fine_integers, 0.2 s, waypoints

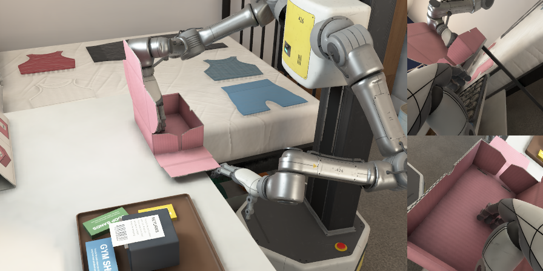R 607 -29 817, -1 -37 -93, -14 92 -36, 104, tips 7 -25 126, 25 121 129, 6 124 126, -11 120 127. L 432 352 720, 33 -34 -88, -38 81 -45, 104, tips 7 28 125, 25 -130 123, 8 -130 124, -12 -130 120. Base. Camera 780 1400 1578, -20 -84 -51, -97 23 1
60725,-2914,81743,2071,-30447,5784,10370,700,-2464,12628,2494,12123,12878,647,12441,12647,-1101,12022,12714,43203,35239,72050,-6627,27488,-6132,10370,658,2801,12495,2496,-12956,12329,753,-12997,12422,-1167,-13036,12019,0,0,0

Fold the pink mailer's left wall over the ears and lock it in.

60647,-3065,80989,2114,-30310,5975,10353,593,-2022,12805,2501,12146,12873,666,12417,12764,-1104,12023,12717,43672,34576,75054,-6673,27466,-6109,10370,704,2751,12514,2487,-12893,12395,666,-12965,12422,-1162,-13040,12013,-2,2,-3
